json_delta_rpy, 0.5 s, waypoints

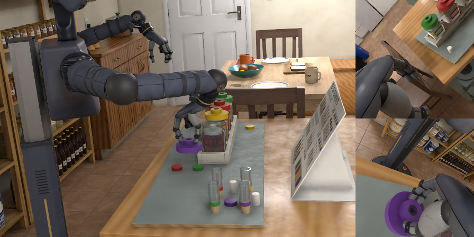R 384 -380 149, 0 0 -100, -69 72 0, 37, tips 15 20 124, 24 72 125, 6 72 125, -10 41 58, -21 40 53. L 462 411 285, 1 0 -100, -76 64 -1, 56, tips 16 -11 124, 23 -82 126, 6 -82 125, -10 -40 66, -21 -39 59. Base. Camera 29 -1897 669, 20 94 -28, 97 -23 -8

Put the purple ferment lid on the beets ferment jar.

{"right": {"position": {"x": 75.5, "y": 83.1, "z": 54.6}, "rotation": {"roll": 0.0, "pitch": 0.0, "yaw": 33.0}, "grip": 0.23, "thumb": {"thumb_x": 1.0, "thumb_y": 16.0, "thumb_z": -3.0}, "index": {"index_x": -1.0, "index_y": -8.0, "index_z": -1.0}, "middle": {"middle_x": -0.1, "middle_y": -7.9, "middle_z": -2.0}, "ring": {"ring_x": 0.0, "ring_y": 0.8, "ring_z": -1.6}, "little": {"little_x": 0.1, "little_y": 0.7, "little_z": -0.7}}, "left": {"position": {"x": -0.8, "y": 0.5, "z": 0.1}, "rotation": {"roll": 0.2, "pitch": 0.2, "yaw": -0.3}, "grip": 0.59, "thumb": {"thumb_x": 0.5, "thumb_y": 0.0, "thumb_z": -0.1}, "index": {"index_x": -0.3, "index_y": 0.1, "index_z": 0.0}, "middle": {"middle_x": 0.0, "middle_y": 0.1, "middle_z": 0.0}, "ring": {"ring_x": 0.0, "ring_y": -0.1, "ring_z": -0.4}, "little": {"little_x": 0.3, "little_y": 0.0, "little_z": 0.1}}}
